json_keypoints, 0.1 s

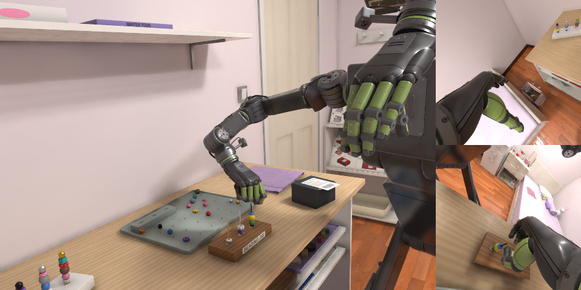R 361 -274 100, -1 3 -100, -24 97 3, 11, tips 17 29 106, 17 66 108, 6 43 74, -10 40 66, -22 39 59. L 509 228 403, 0 0 -100, -100 0 0, 96, tips 15 12 123, 21 -106 124, 4 -106 125, -13 -107 122, -28 -104 102. Base. Camera 934 502 511, -51 -83 -22, -84 53 -7
{"right": {"points": [361.9, -278.1, 220.4, 364.9, -289.3, 99.9, 357.5, -258.9, 101.0], "thumb": [16.9, 28.6, 106.1], "index": [17.3, 66.1, 107.7], "middle": [5.9, 43.5, 73.8], "ring": [-9.7, 40.2, 65.8], "little": [-21.7, 39.0, 59.4]}, "left": {"points": [509.3, 227.5, 522.9, 451.0, 227.5, 403.0, 567.0, 227.5, 402.7], "thumb": [15.0, 12.0, 123.1], "index": [21.1, -105.6, 124.2], "middle": [4.0, -106.2, 125.3], "ring": [-12.6, -106.9, 121.5], "little": [-28.2, -104.4, 102.2]}, "base": [0.0, 0.0, 0.000]}

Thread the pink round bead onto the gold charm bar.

{"right": {"points": [362.3, -277.9, 220.8, 365.4, -289.5, 100.3, 357.8, -258.3, 101.4], "thumb": [18.0, 27.6, 107.1], "index": [17.3, 67.1, 109.7], "middle": [5.7, 43.9, 73.5], "ring": [-9.7, 40.3, 65.8], "little": [-21.5, 38.9, 59.4]}, "left": {"points": [509.2, 227.6, 522.9, 451.0, 227.6, 402.9, 567.0, 227.6, 402.8]}}
